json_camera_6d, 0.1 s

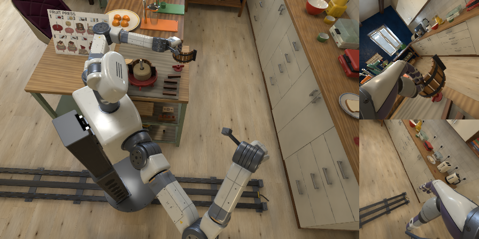R 255 145 798, -8 51 86, 80 -48 36, 96, tips 15 -12 123, 21 106 124, 4 106 125, -13 107 122, -28 104 102. L -12 -432 1309, 14 25 96, -57 81 -13, 3, tips 15 -38 124, 24 -56 125, 6 -57 125, -10 -42 56, -22 -41 51. Base. Camera 2023, 8 -51 -86
{"right": {"position": [0.255, 0.145, 0.798], "rotation": [-0.593, -0.714, 0.372, 0.802, -0.478, 0.359], "gripper": 0.096, "thumb": [0.015, -0.012, 0.123], "index": [0.021, 0.106, 0.124], "middle": [0.004, 0.106, 0.125], "ring": [-0.013, 0.107, 0.122], "little": [-0.028, 0.104, 0.102]}, "left": {"position": [-0.012, -0.432, 1.309], "rotation": [0.811, 0.526, -0.258, -0.568, 0.813, -0.128], "gripper": 0.003, "thumb": [0.015, -0.038, 0.124], "index": [0.024, -0.056, 0.125], "middle": [0.006, -0.057, 0.125], "ring": [-0.010, -0.042, 0.056], "little": [-0.022, -0.041, 0.051]}, "base": [0.000, 0.000, 0.000]}

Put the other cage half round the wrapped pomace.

{"right": {"position": [0.254, 0.145, 0.798], "rotation": [-0.592, -0.714, 0.372, 0.802, -0.478, 0.358], "gripper": 0.096, "thumb": [0.015, -0.012, 0.123], "index": [0.021, 0.106, 0.124], "middle": [0.004, 0.106, 0.125], "ring": [-0.013, 0.107, 0.122], "little": [-0.028, 0.104, 0.102]}, "left": {"position": [-0.012, -0.432, 1.308], "rotation": [0.810, 0.525, -0.259, -0.568, 0.814, -0.126], "gripper": 0.000, "thumb": [0.017, -0.058, 0.116], "index": [0.021, -0.043, 0.120], "middle": [0.005, -0.046, 0.120], "ring": [-0.011, -0.043, 0.055], "little": [-0.021, -0.041, 0.052]}, "base": [0.000, 0.000, 0.092]}
